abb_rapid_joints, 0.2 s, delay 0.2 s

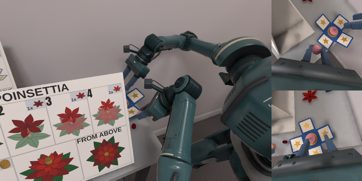R joints 53 68 -48 124 -110 71 23, 471 -243 82, 51 26 -82, 47 -88 1, 50. L joints 75 8 -78 117 -133 97 74, 395 -80 81, 51 -24 -82, -43 -90 0, 29. Torso joints 329. Base. Camera 456 326 539, -5 -75 -65, -100 -1 10
T_ROB_R: MoveAbsJ [53.0,67.6,-47.6,123.7,-110.5,71.4,22.7], vmax, fine, tool0;
T_ROB_R: g_MoveTo 50.3;
T_ROB_L: MoveAbsJ [75.2,8.3,-78.5,117.2,-133.5,97.3,74.1], vmax, fine, tool0;
T_ROB_L: g_MoveTo 28.8;
Set_torso [329.2];
Set_base [0.0,0.0,0.0];

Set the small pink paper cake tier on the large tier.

T_ROB_R: MoveAbsJ [51.7,72.9,-44.9,116.4,-92.8,67.2,-6.1], vmax, fine, tool0;
T_ROB_R: g_MoveTo 44.3;
T_ROB_L: MoveAbsJ [76.9,-4.4,-79.7,94.6,-135.5,90.0,68.4], vmax, fine, tool0;
T_ROB_L: g_MoveTo 26.6;
Set_base [-0.1,0.2,0.0];
